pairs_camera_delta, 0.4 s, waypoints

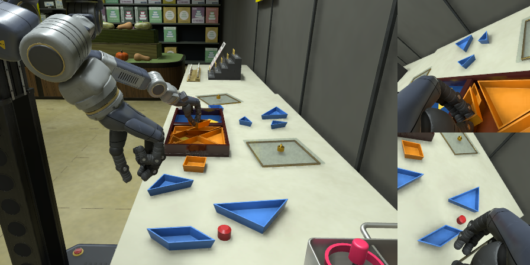R -111 71 502, -8 95 31, 82 -11 56, 14, tips 15 32 124, 23 61 126, 7 61 125, -10 40 66, -22 39 59. L -16 -39 1104, 19 83 52, -70 49 -53, 0, tips 15 -42 124, 24 -53 126, 7 -54 125, -11 -43 56, -22 -42 51. Base. Camera 445, 1 -93 -36

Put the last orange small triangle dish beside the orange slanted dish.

R: position x=+0 y=+0 z=+0 rotation rx=-0.1 ry=+0.0 rz=+0.0 grip=-1 thumb thumb_x=+0 thumb_y=+0 thumb_z=-1 index index_x=+0 index_y=-1 index_z=-1 middle middle_x=+0 middle_y=+0 middle_z=+0 ring ring_x=+0 ring_y=+0 ring_z=+0 little little_x=+1 little_y=+0 little_z=+0 | L: position x=-4 y=+21 z=+7 rotation rx=-0.6 ry=-1.7 rz=-1.9 thumb thumb_x=+8 thumb_y=-39 thumb_z=-24 index index_x=-6 index_y=+21 index_z=-11 middle middle_x=-2 middle_y=+19 middle_z=-12 ring ring_x=+0 ring_y=+0 ring_z=+0 little little_x=+0 little_y=+0 little_z=+0 | base forward=+0 left=+0 turn_left=+0.0
